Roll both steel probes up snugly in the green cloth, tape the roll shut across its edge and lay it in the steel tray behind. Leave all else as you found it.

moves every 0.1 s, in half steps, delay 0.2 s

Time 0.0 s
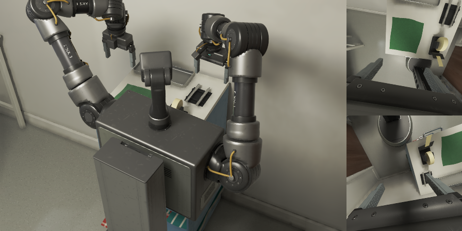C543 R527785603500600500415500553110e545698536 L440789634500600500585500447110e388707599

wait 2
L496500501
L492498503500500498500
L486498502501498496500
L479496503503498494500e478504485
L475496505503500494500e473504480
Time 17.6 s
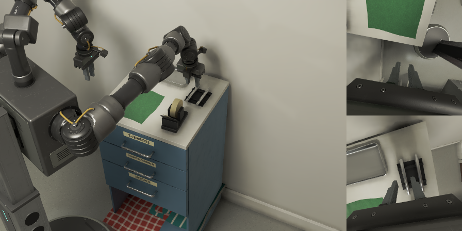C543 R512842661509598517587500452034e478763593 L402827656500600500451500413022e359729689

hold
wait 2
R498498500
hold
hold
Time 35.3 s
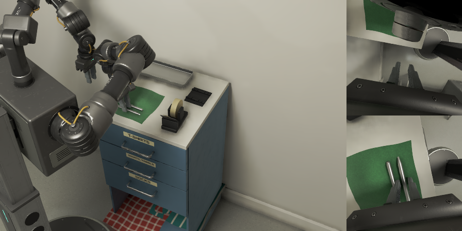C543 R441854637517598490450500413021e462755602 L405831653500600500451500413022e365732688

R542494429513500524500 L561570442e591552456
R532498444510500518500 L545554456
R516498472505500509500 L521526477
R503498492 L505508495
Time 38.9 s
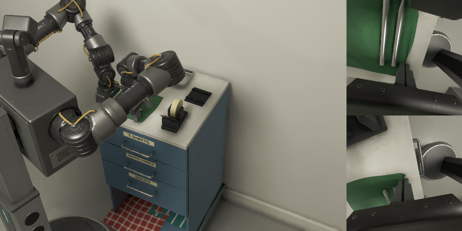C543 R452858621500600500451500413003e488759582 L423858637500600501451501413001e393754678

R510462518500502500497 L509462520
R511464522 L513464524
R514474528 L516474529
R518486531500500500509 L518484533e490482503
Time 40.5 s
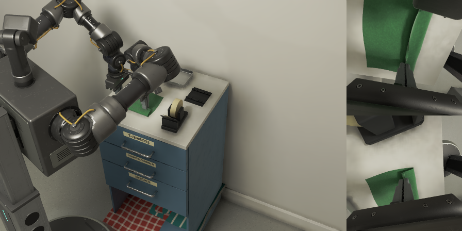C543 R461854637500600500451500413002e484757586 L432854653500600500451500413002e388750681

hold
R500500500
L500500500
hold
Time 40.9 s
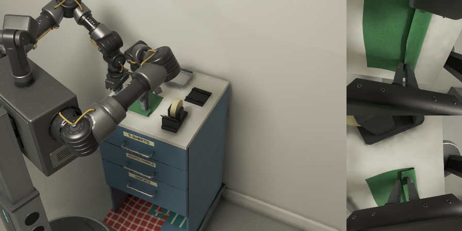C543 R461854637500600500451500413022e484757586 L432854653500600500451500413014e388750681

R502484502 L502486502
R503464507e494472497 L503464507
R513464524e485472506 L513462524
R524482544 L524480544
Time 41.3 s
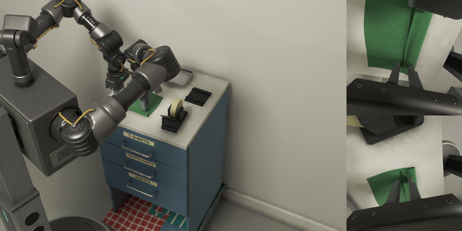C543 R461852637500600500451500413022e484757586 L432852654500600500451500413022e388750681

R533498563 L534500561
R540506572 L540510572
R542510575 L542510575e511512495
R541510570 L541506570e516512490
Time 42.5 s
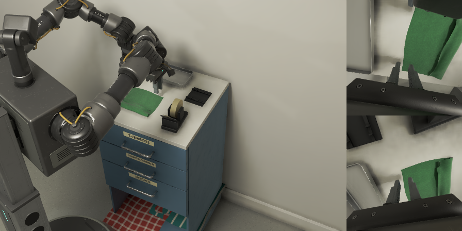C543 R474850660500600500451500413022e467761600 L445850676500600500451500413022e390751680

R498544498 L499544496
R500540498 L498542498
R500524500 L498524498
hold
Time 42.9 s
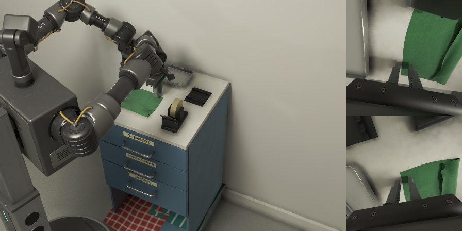C543 R474857660500600500451500413022e467765600 L444857675499600500451500413022e391755680

L500504500
R500506500
R500506500500500500497 L500504502500500500497
hold
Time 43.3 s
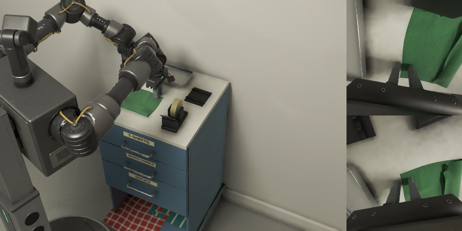C543 R474858659500600500451500413022e467767601 L444858675500600500451500413022e391757681

L500504502500500500497
R500506502500500500497
L502504502500500500497
R502506502500498500497
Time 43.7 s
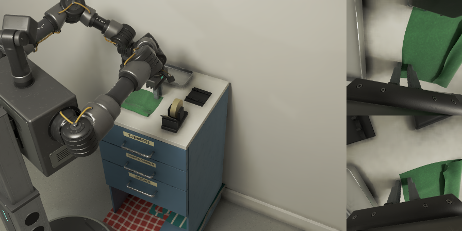C543 R474858659500600500451500413016e467767601 L444858675500600500451500413016e391757681

L502504502500500500497
R502506500500500500497
L502504502502500500497
R502506500500500500497
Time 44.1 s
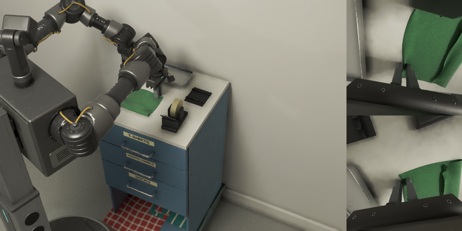C543 R473858659500600500451500413010e467767601 L444858675500600499451499413011e391757681

L500504502500500500497
R502506502500500500497
hold
hold
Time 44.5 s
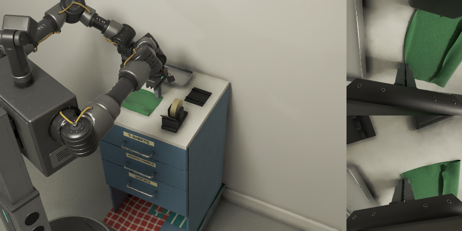C543 R474858659500600500451500413002e467767601 L444858675500600500451500413001e391757681

hold
hold
R500506500500500500509
R500498498 L500494500
R495468491 L495462491
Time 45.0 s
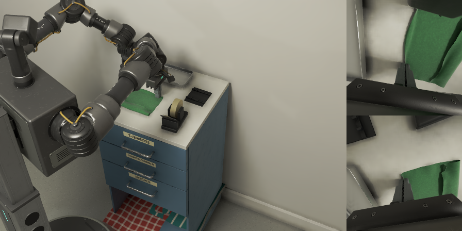C543 R474858659500600500451500413002e467767601 L444858675500600500451500413001e391757681

R491436480 L487428476e482442497
R477420460 L474414454e476432497
R468424443e543428454 L463420434e472436496
R461440430e546438448 L454442423e476450497
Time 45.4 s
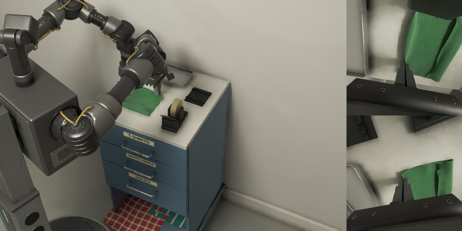C543 R473852658500600500451500413002e470761598 L443851673500600500451500413001e389751681

R458460423e546452446 L452468414e487466494
R457482421e543472452 L452498414e499488494
R455502421e538488459 L453520417
R456520423 L458538425
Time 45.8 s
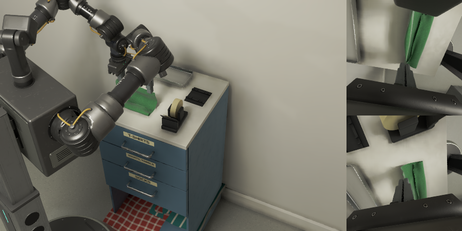C543 R465839644501600501451501413002e479748588 L434838658500600500451500413001e384740680

R463536432 L465548436
R470548443 L471556449
R474552454 L477556460
R479550463 L480546467
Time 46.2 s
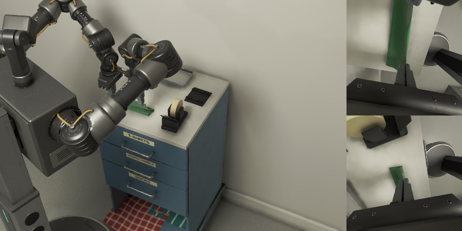C543 R456842629500600501451501413002e486748581 L425845642500600500451500413001e388744679

R482546467 L480532469
R482534471 L482522471
R484522471 L486518474
R484518471 L490510484
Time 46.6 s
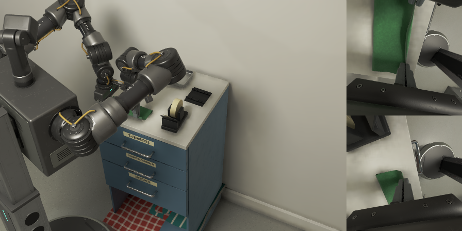C543 R452853621500600500451500413002e489756581 L421855635500600500451500413001e393751677

R487514476
R492508487 L500500500
R497502495
hold
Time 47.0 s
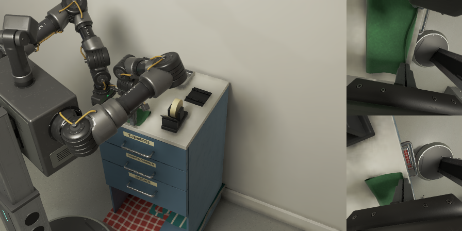C543 R448857615500600500451500413002e490759580 L419857631500600500451500413001e395753676

hold
hold
hold
R500500500
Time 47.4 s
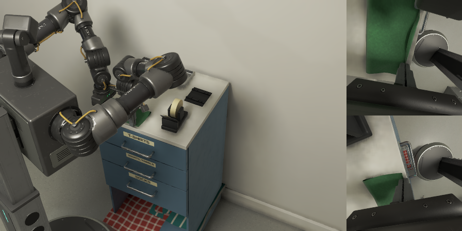C543 R448857614500600500451500413002e490759581 L419857631500600500451500413001e395754676

hold
hold
R500500500500500500540 L500500500500500500520
R500500500500500500540
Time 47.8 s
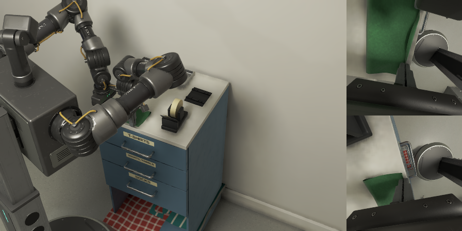C543 R448857614500600500451500413002e490759581 L419857631500600500451500413001e395754676

R500500500500500500540
R500500500500500500540
R500500500500500500535
hold
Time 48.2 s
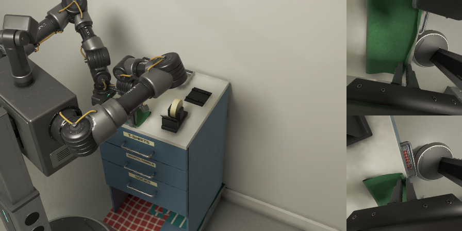C543 R448857614500600500451500413018e490759581 L419857631500600500451500413017e395754676

hold
hold
R500486500e498482498 L493486503
R498460502 L484456512e477456507
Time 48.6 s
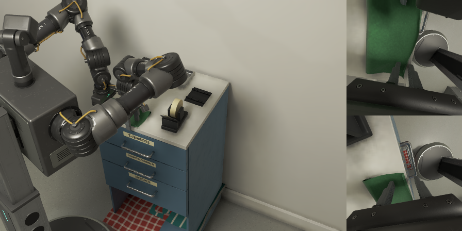C543 R448857614500600500451500413053e490759581 L419857631500600500451500413021e395754676

R496448516 L475442533
R490460541 L465454560
R485482566 L462476581
R482496584 L462486596
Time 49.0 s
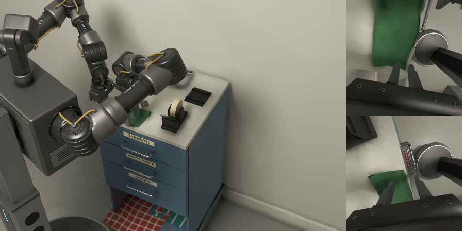C543 R448851615500600500451500413053e489754580 L417850634500600500451500413021e390747678

R484500587 L462490598e412486550
R484500583 L462488594
R485498565 L469490574
R491498535 L482494540
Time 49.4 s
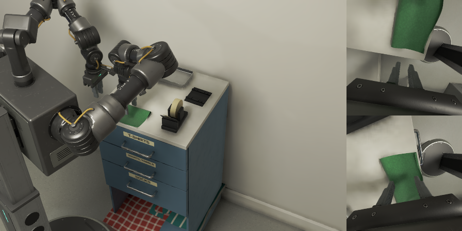C543 R445849631500600499451499413053e480753588 L409846653500600499451499413021e372743690

R498500514 L496498516
hold
hold
hold
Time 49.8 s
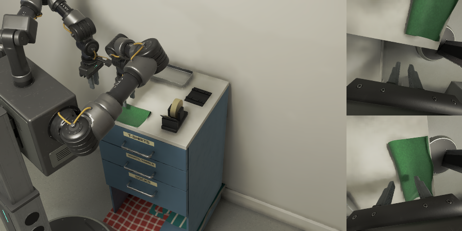C543 R443848640500600499451500413053e474754594 L404845663500600499450499413021e362743694

hold
hold
R500520498
R501540496
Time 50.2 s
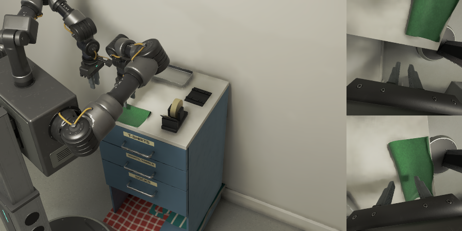C543 R443849640500600500451500413053e474754594 L404844663500600500451500413021e363743694

R499550496e499530508
R498546498
R498528498
hold
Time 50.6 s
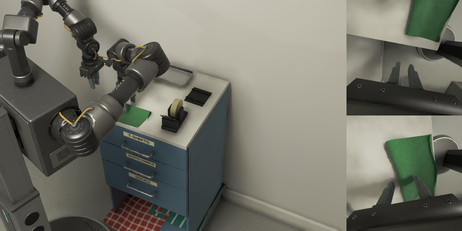C543 R443855640500600500451500413053e474759595 L405845663500600500451500413021e363743694

hold
hold
R500504500500500500497
hold
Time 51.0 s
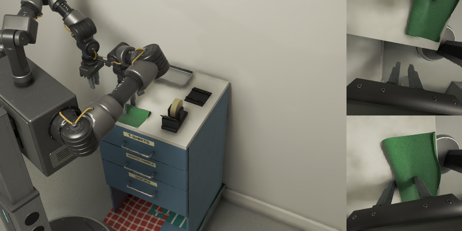C543 R443858640500600500451500413053e474761595 L404844663500600500451500413021e363743694

hold
R500504500502500500497
hold
R500504500500500500497
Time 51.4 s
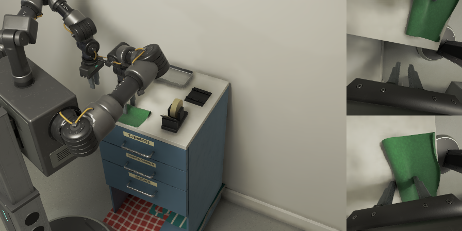C543 R442858640500600499451499413050e474761595 L404845663500600500451500413021e363743694

hold
R500504500500500498497
hold
R500504500502500500497 L500500500
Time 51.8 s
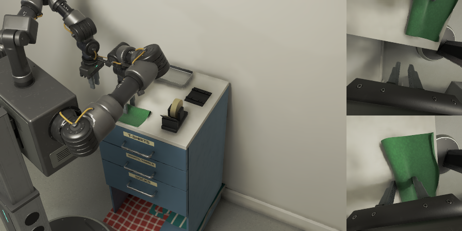C543 R442858639499600499451499413044e474761595 L404844663500600500451500413021e363743694

hold
R500504500502500500497
hold
R500504500500500498497
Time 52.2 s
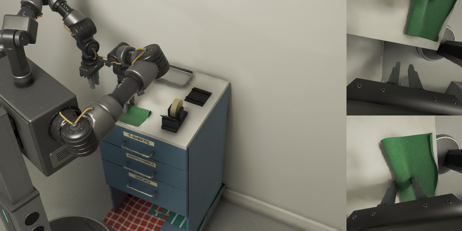C543 R442858639499600500451500413039e474761595 L404844663500600500451500413021e363743694

hold
R502504500500500500497
hold
R502504500500500500497
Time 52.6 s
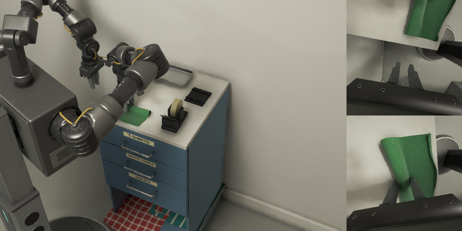C543 R442858639500600500451500413033e474761595 L404844663500600500451500413021e363743694

hold
R500504500500500500497
hold
hold
